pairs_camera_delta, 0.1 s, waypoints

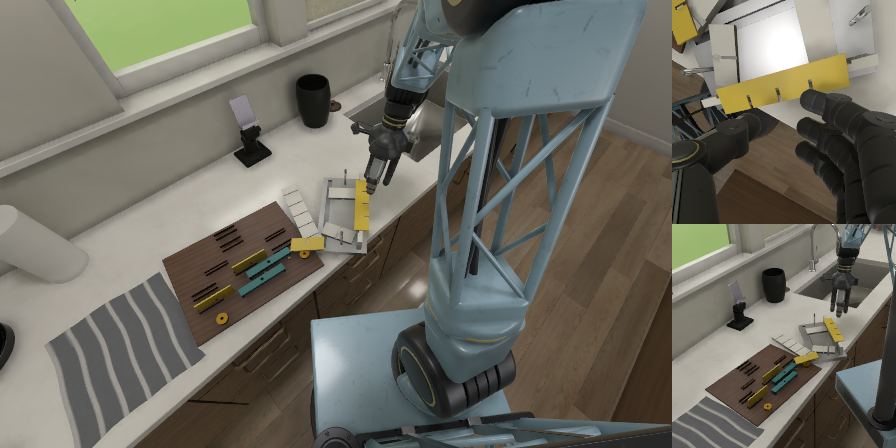R 115 -128 813, -15 66 73, 38 -65 66, 36, tips 0 -36 176, 30 24 178, 0 23 178, -30 25 178. Camera 1677, 0 -56 -83

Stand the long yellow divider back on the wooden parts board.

position x=+10 y=+3 z=+0 rotation rx=-5.0 ry=+6.2 rz=+19.4 grip=-6 thumb thumb_x=+0 thumb_y=+6 thumb_z=-1 index index_x=+0 index_y=-3 index_z=+0 middle middle_x=+0 middle_y=-3 middle_z=+0 ring ring_x=+0 ring_y=-4 ring_z=+0
